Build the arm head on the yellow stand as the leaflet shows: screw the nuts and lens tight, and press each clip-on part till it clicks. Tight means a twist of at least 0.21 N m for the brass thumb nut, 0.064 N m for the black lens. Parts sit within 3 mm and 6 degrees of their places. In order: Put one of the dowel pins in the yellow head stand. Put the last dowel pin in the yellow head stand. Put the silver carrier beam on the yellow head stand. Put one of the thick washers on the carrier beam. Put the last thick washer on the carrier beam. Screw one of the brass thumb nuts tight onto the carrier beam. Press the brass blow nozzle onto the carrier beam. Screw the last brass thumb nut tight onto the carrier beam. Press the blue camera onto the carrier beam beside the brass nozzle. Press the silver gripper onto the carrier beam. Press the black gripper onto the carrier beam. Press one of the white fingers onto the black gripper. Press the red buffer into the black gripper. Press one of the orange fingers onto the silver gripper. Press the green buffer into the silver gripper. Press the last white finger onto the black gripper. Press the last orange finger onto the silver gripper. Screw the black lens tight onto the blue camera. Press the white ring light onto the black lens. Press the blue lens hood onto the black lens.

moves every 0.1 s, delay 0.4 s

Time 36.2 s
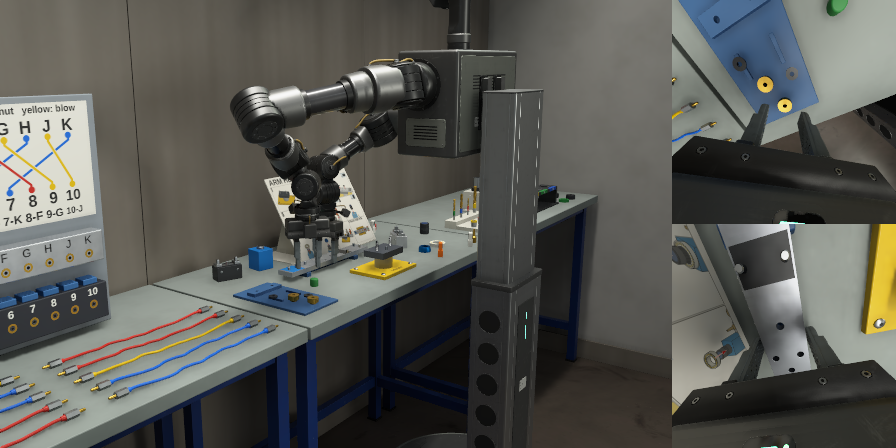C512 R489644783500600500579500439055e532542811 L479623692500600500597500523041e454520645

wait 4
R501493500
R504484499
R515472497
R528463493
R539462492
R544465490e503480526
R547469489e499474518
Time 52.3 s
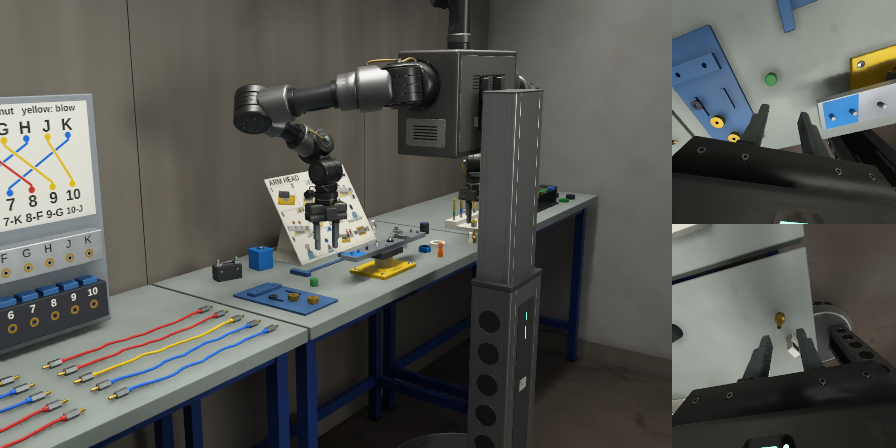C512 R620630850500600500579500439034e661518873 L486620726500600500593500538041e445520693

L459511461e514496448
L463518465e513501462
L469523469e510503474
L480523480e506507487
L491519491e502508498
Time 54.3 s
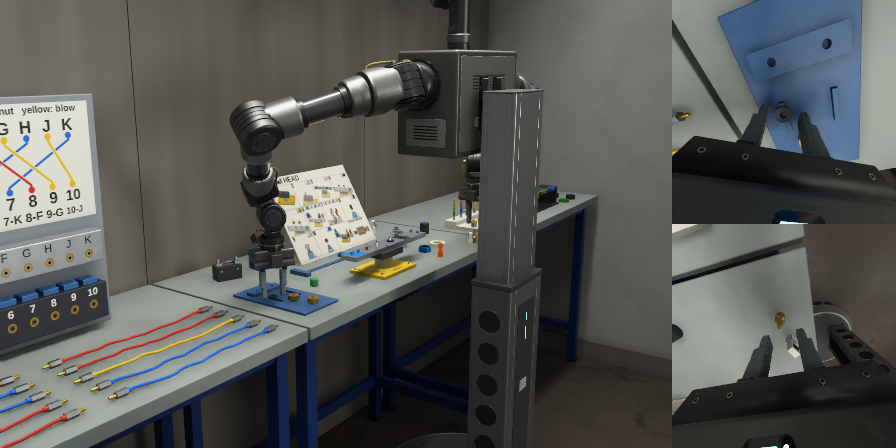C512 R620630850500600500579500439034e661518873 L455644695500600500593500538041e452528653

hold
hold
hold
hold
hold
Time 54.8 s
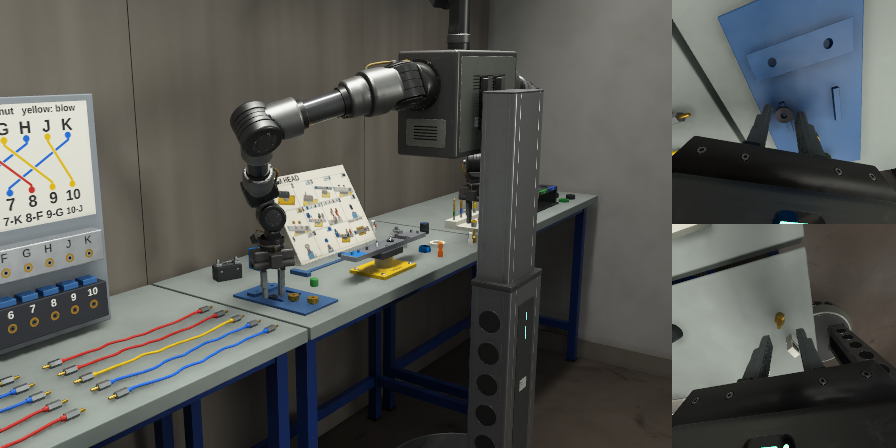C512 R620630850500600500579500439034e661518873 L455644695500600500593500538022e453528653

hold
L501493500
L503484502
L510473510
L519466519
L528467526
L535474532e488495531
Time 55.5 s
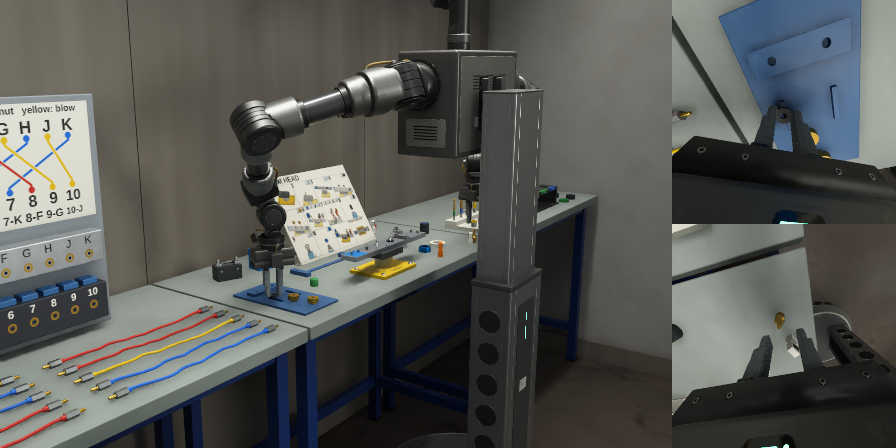C512 R620630850500600500579500439034e661518873 L456639696500600500593500538021e453527652

L538480536e486499544
L539485537e487503552
L541488538e490506561
L541490537
L541491537
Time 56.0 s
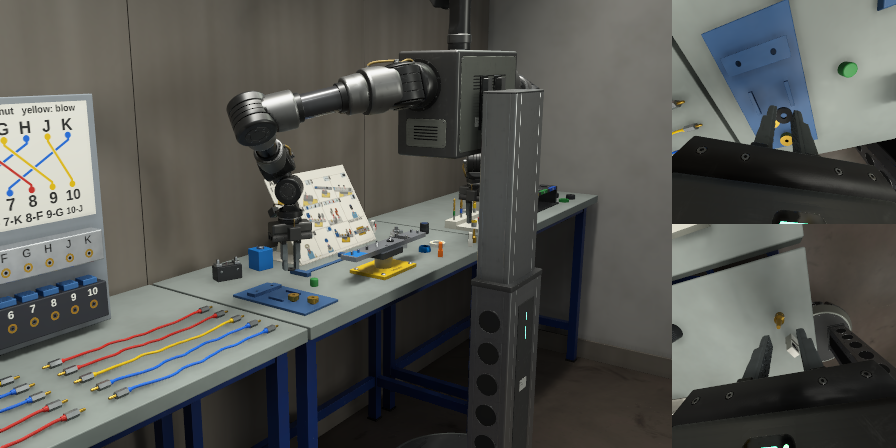C512 R620630850500600500579500439034e661518873 L472625711499600500593501538021e448523663

L541492537
L541492538
L540491538e516499576
L541491538e523488581
L541492537e529486576
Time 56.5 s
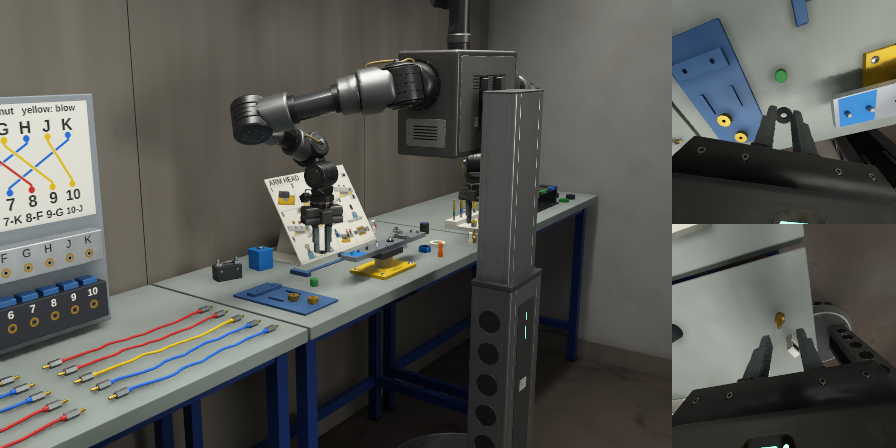C512 R620630850500600500579500439034e661518873 L492620729500600500593500538021e446527698

L541492537e534491567
L540493537e536490559
L539499536e540489555
L534505532e536497542
L523511520
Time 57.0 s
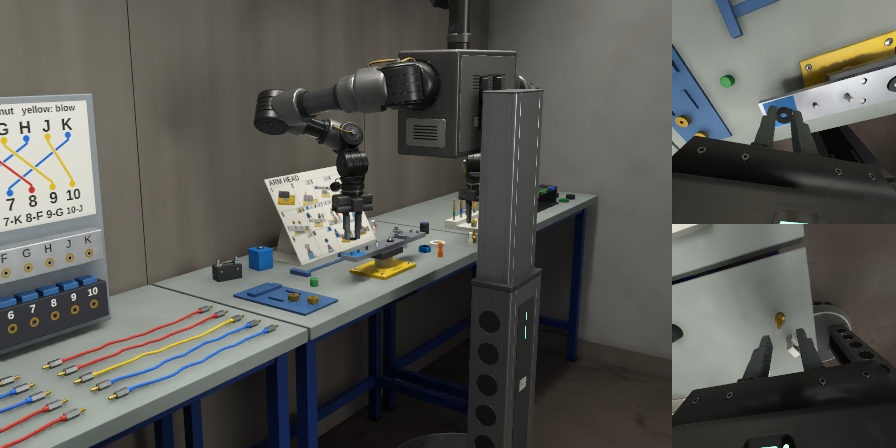C512 R620631850500600500579500439034e661518873 L514616749500600500593501538021e460523737

L511513510
L502510502
hold
hold
hold
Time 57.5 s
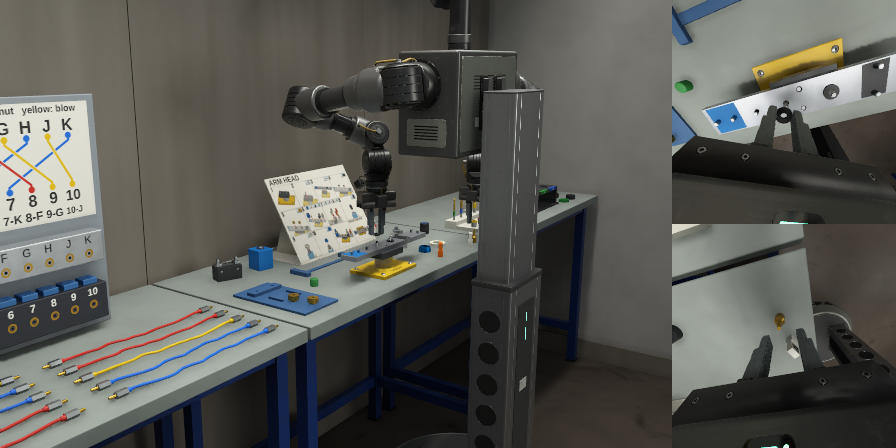C512 R620631851500600499579500439034e661518873 L529619763500600499593501538021e475524755

L501503501
L501506500
L500506499
L500504499
L500504500
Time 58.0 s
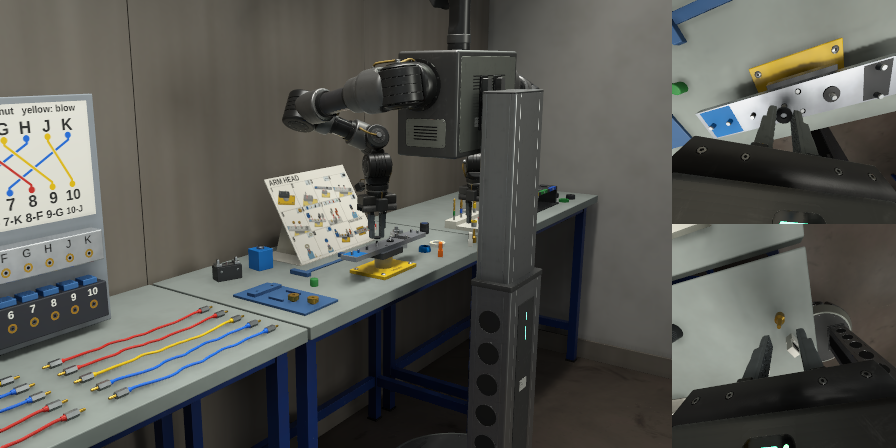C512 R620630850500600500579500439034e661518873 L529621763500600500593500538021e475525754

L500504500
hold
hold
hold
L500504500
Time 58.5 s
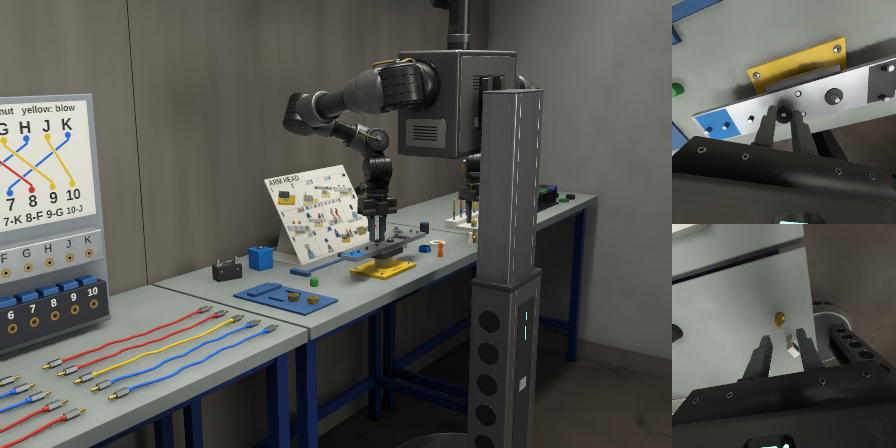C512 R620630850500600500579500439034e661518873 L529623762500600500593500538021e475527754

L500509500
L500508500
L500504500500500500515
hold
L500501499
hold
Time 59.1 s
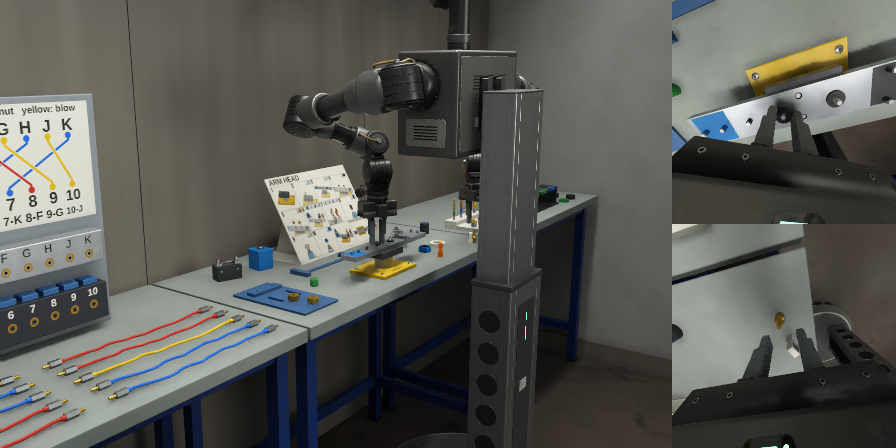C512 R620630850500600500579500439034e661518873 L529626763500600500593500538021e475530753

L500499499
L500492499
L498484497
L491478486500499500500
L484476474500498500500
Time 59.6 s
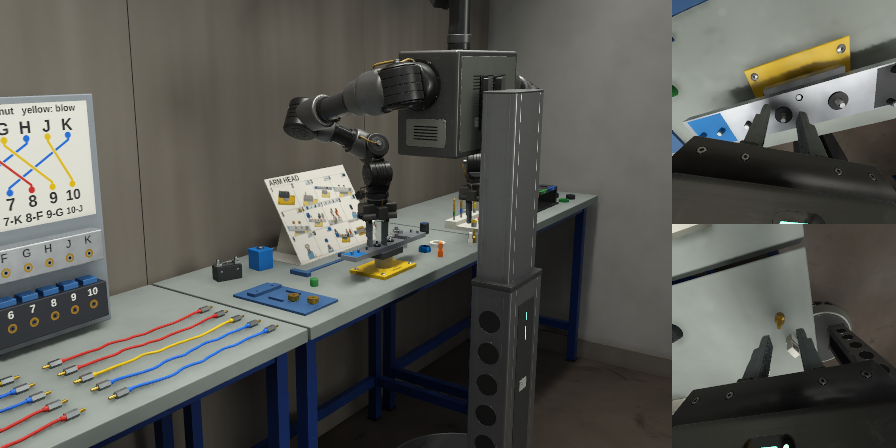C512 R620630850500600500579500439034e661518873 L529626762500600500593500538036e475530753

L477483463500497500500
L472492455500496500511e470493466
L471501452500496500500e469501458
L470505451500497500500e470506449
L471509451500497500500
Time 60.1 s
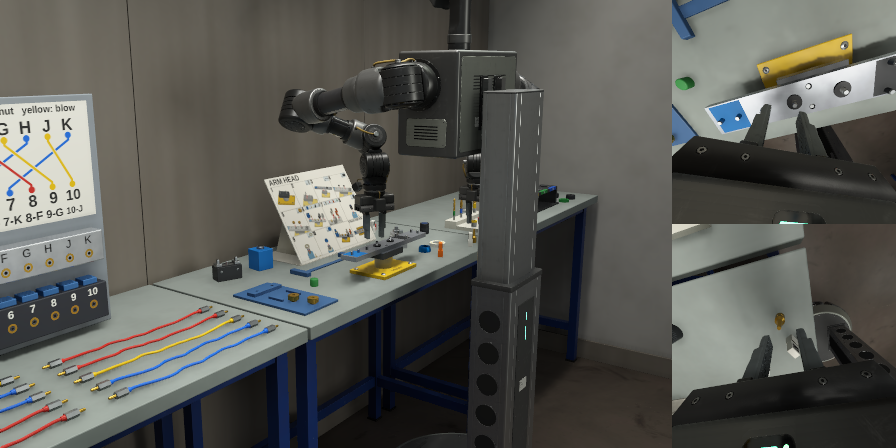C512 R620631851500600499579500439034e661518873 L524617755500600500592500540036e467522748

L471511452499496500500
L472511452499496500500
L472511453500496500500e483515405
L471512452500496500500e491511395
L471512452500496500500e501501398
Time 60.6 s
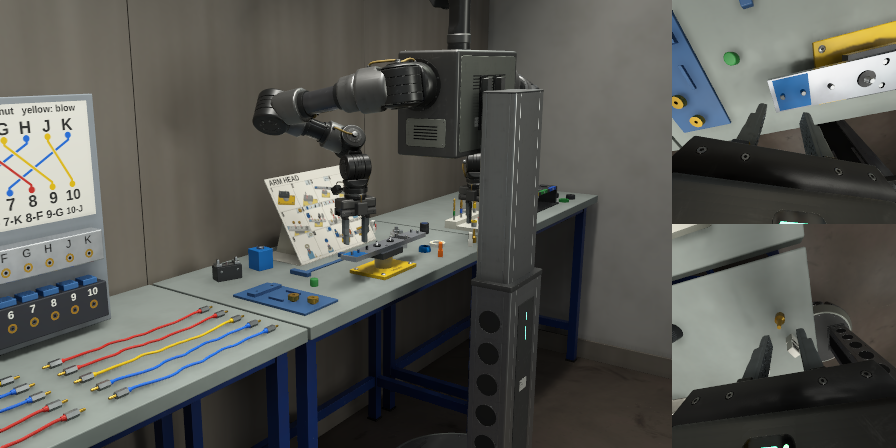C512 R620630850500600499579500439034e661518873 L508619730500600500589500546047e451526719

L472512453500497500500e510494405
L472514454500497500500e518491412
L474518457500497501500
L477521462501497501500
L485520476501498500500
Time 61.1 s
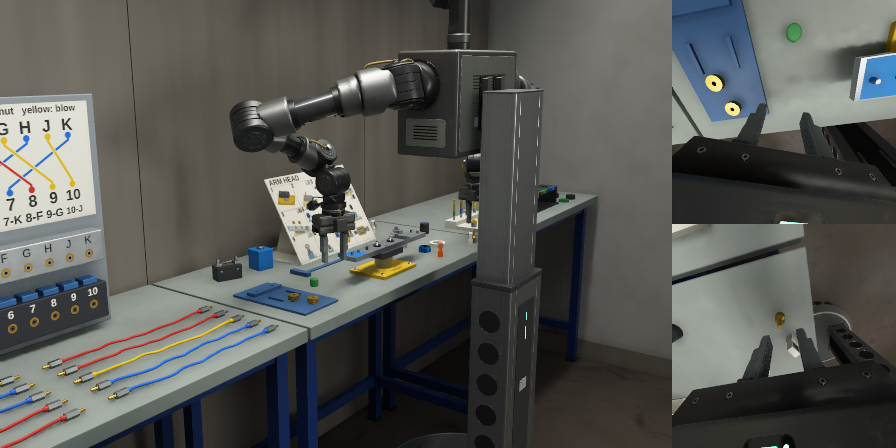C512 R620630850500600500579500439034e661518873 L492626703500600500585500552047e448528668

L492517488
L497510497
hold
L500500501
hold
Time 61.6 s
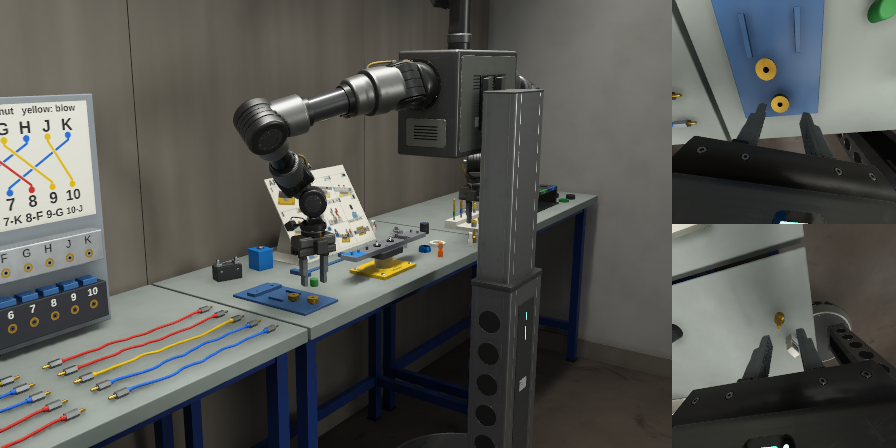C512 R620630850500600500579500439034e661518873 L482635687500600500583500556047e457527643

L500501500
L501504500
L501509501
L501515501
L500518500
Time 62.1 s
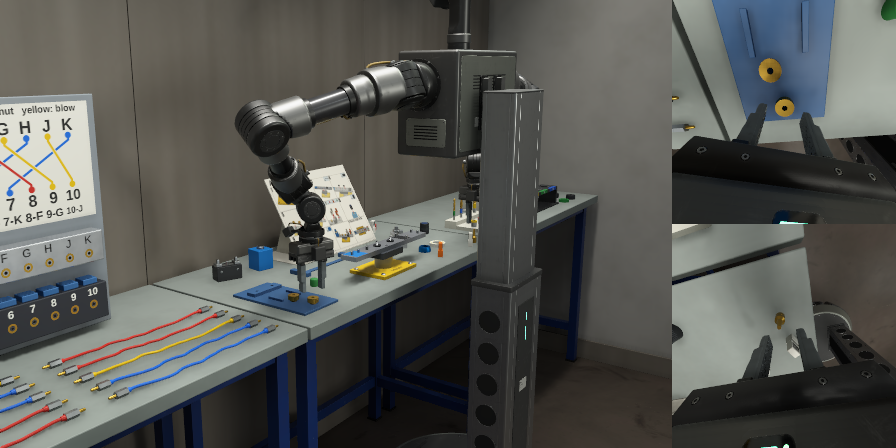C512 R620630850500600500579500439034e661518873 L482636687500600500583500556047e457527643

L500515499
L500510500
hold
hold
hold
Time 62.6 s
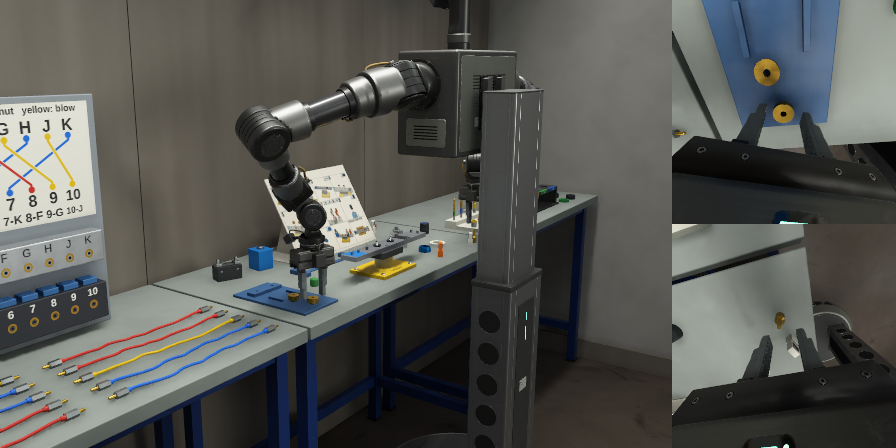C512 R620630850500600500579500439034e661518873 L482643687500600500583500556047e457532645

L500500500500500500460
L500501500500500500460
L500501500500500500460
L500500500500500500465
hold
hold
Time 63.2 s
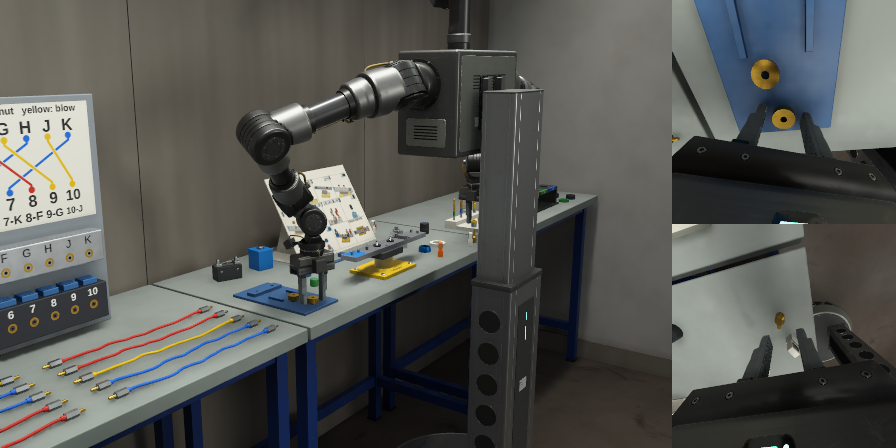C512 R620630850500600500579500439034e661518873 L482645687500600500583500556042e457533645

hold
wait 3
L500492500
L501483502500499500500
L506472509500495500500
L512464517500491500500
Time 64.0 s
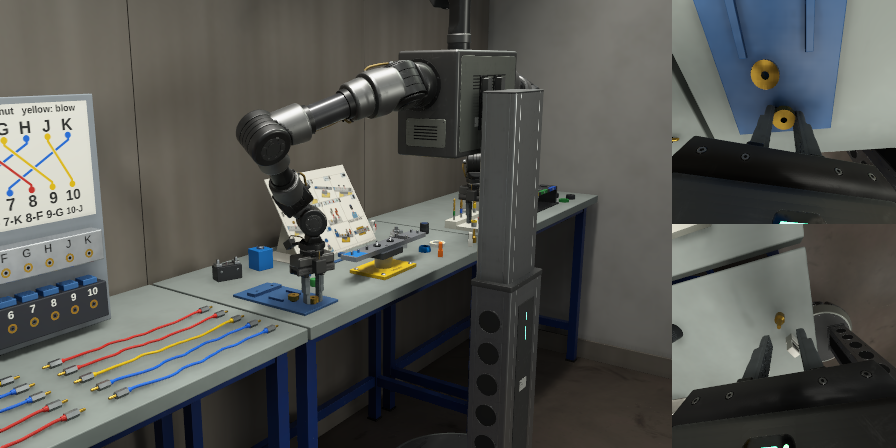C512 R620630850500600500579500439034e661518873 L482645687500600500583500556027e457533645

L518464528499486500500
L523468537499481500500
L525475542499479500500e476504577
L527481544499478500500e480504591
L528485545499477500500e489502601
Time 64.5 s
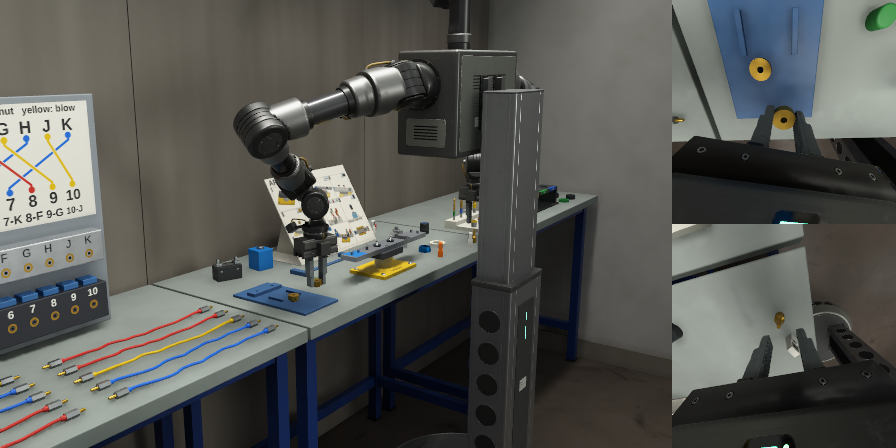C512 R620630850500600500579500439034e661518873 L487630693500600501575500566027e454528650

L529488545499477500500e500500602
L530490545500476500500e510497598
L530492546500475500500
L530493547500475500500
L530494546500476500500
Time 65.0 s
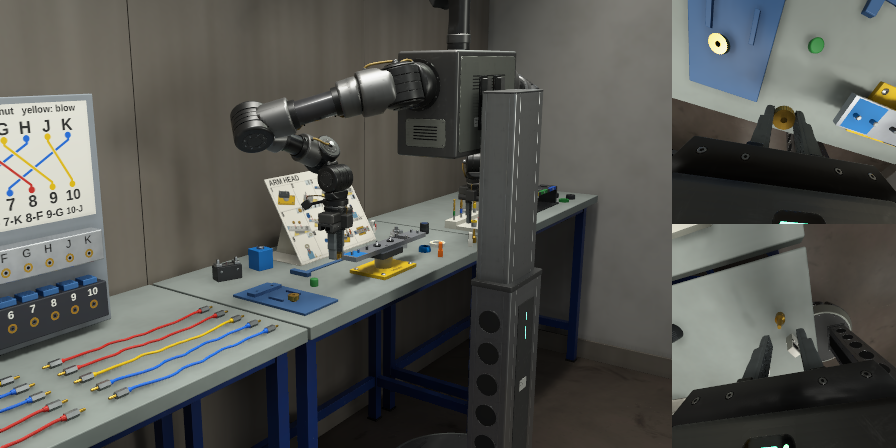C512 R620630850500600500579500439034e661518873 L501620716500600500543500590027e447530696

L530494546500476500500e532484566
L529494545500476500500e534479559
L530494546500475500500e534481551
L530494546500475499500
L529494546501476499500
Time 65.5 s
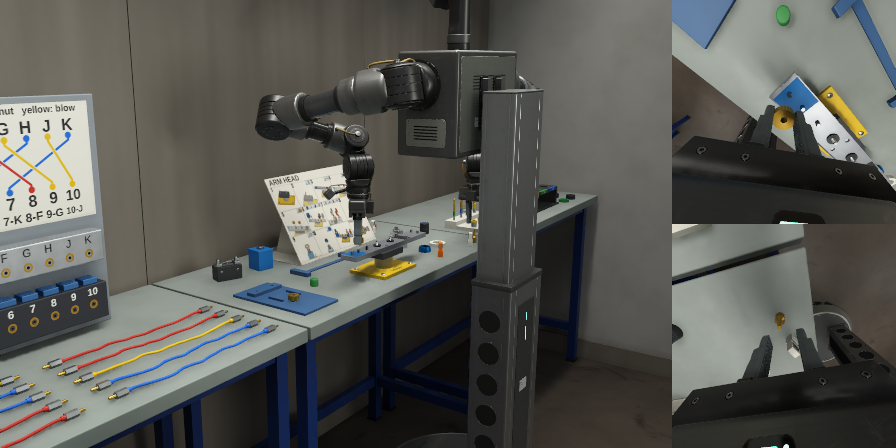C512 R620630850500600500579500439034e661518873 L517617741500600500501500600027e461525737

L528496545501477500500
L528502543500477500500
L525508538500480500500
L516512525501487500500
L507513512501494500500
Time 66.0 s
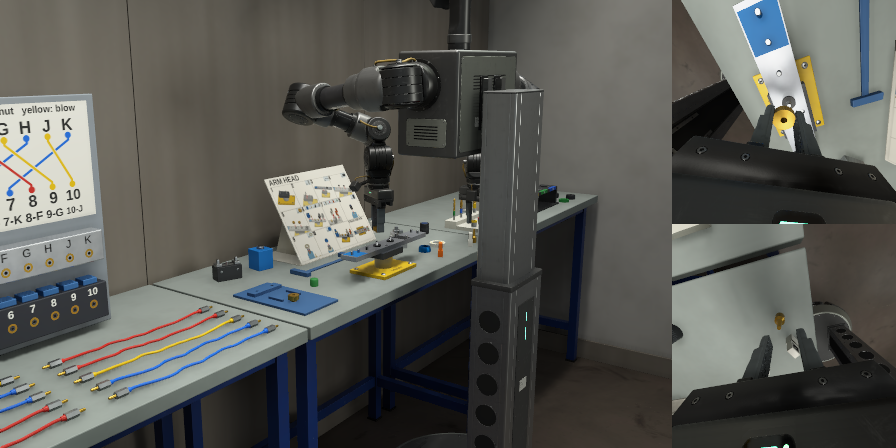C512 R620630850500600500579500439034e661518873 L532614765500600500458500591027e478520758

L501509502
hold
hold
L500500500
hold
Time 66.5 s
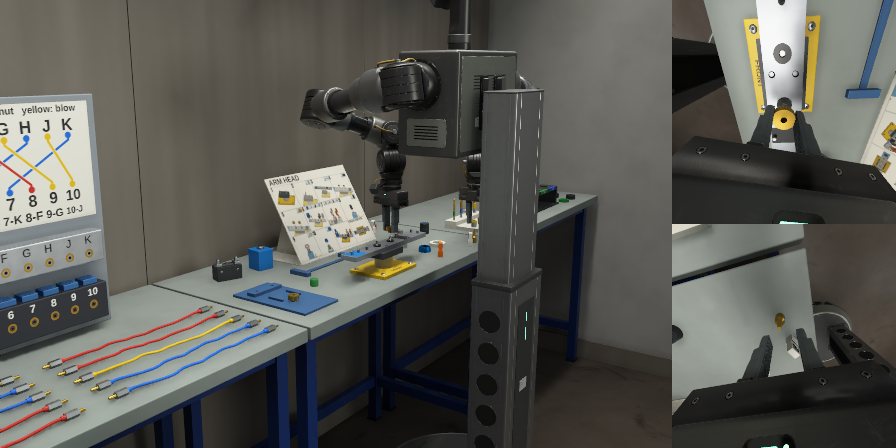C512 R620630850500600500579500439034e661518873 L540619777500600499439500580027e487525764

L500503500
L500506499
L499506499
L500504499
L500505500
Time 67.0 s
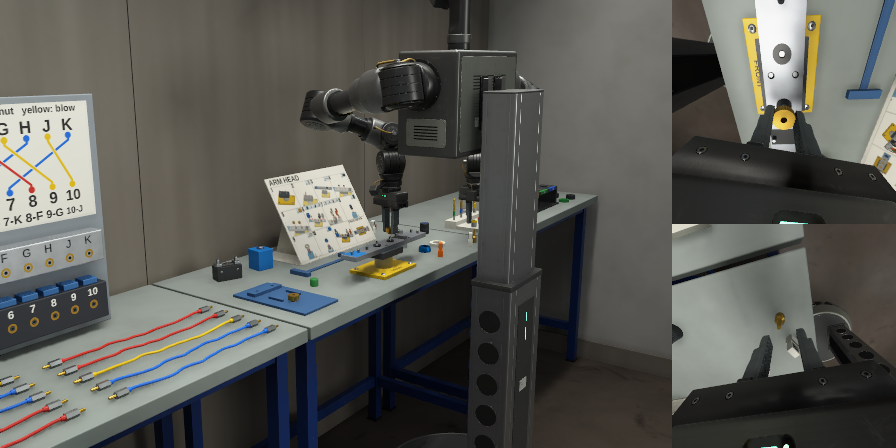C512 R620630850500600500579500439034e661518873 L540620777500600500440500580027e486525764

L500506500
L500505500
hold
hold
L501500500500507500500e501496502
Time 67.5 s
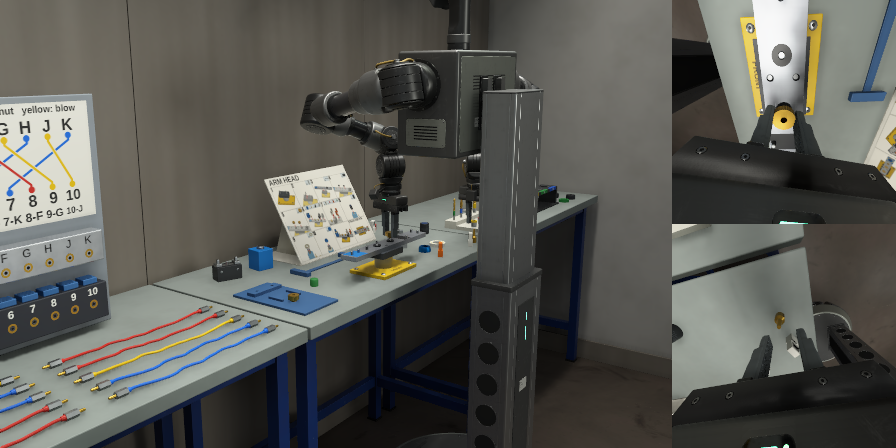C512 R620630850500600500579500439034e661518873 L539623776500600499440500580027e487528763

L501500501500517500500
L501500501500533500500
L501500500500547499500e499501499
L501500500500554499500
L502500500500555500500e501499501
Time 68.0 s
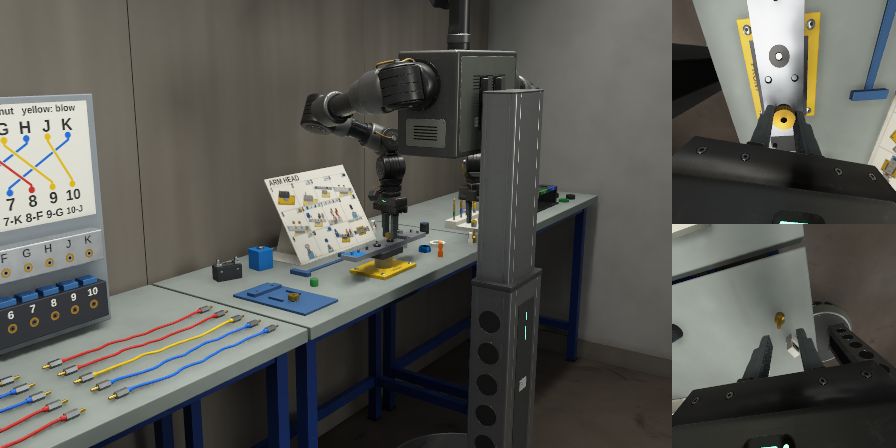C512 R620630850500600500579500439034e661518873 L539624776500600500454500589027e487527764

L502500500500555500500e500504499
L502500500500555499500
L501500500500555499500
L501500499500556500500e500502499
L501500499500555500500
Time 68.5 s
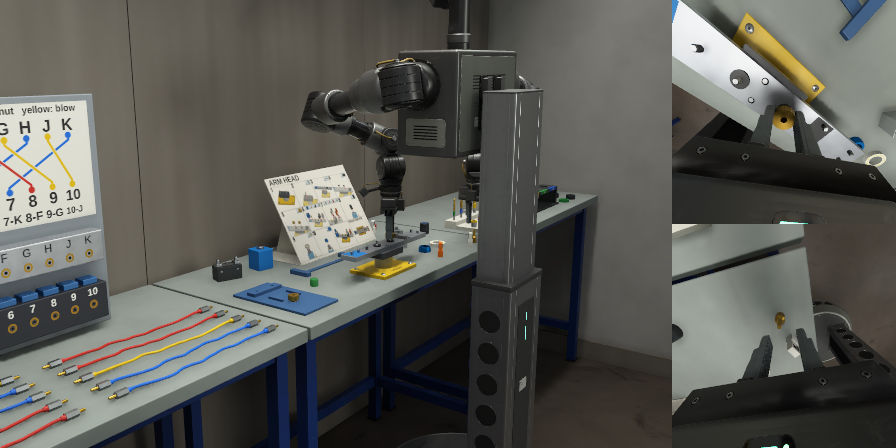C512 R620630850500600500579500439034e661518873 L539624776499600500539500592027e487527764

L501500499499555500500e501499501
L501500499499555500500e499503499
L501500499499555500500
L501500499499555500500e501502500
L500500499499555500500e500503499
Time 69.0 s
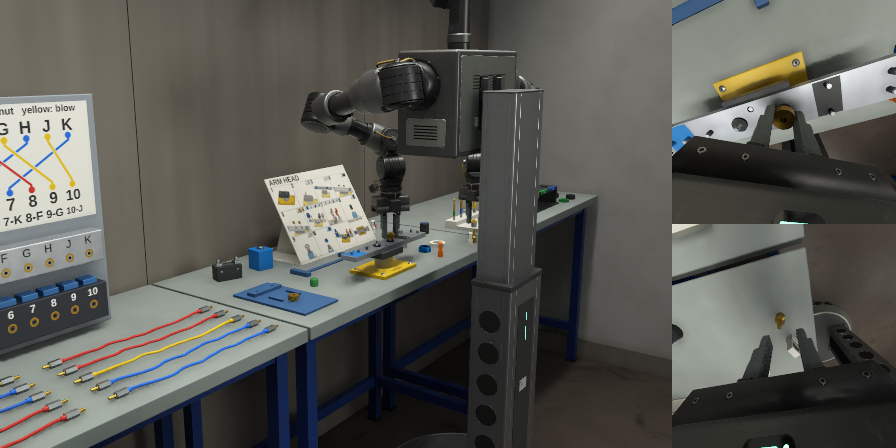C512 R620630850500600500579500439034e661518873 L540624777500600501599500516027e488526764

L500500499500555500500
L500500499500556500500e502499501
L500500499500556500500e500502499
L500500500500554500500
L500500500500554500500e502500501
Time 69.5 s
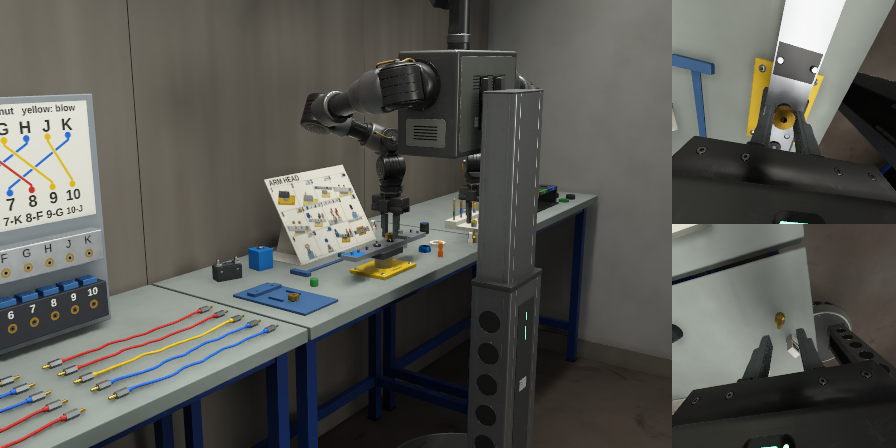C512 R620630850500600500579500439034e661518873 L540624777500600501567500425027e487527764

L500500500500556500500e500503499
L500500500500556500500
L500500500500552500500
L500500500500538500500
L500501501500520500515
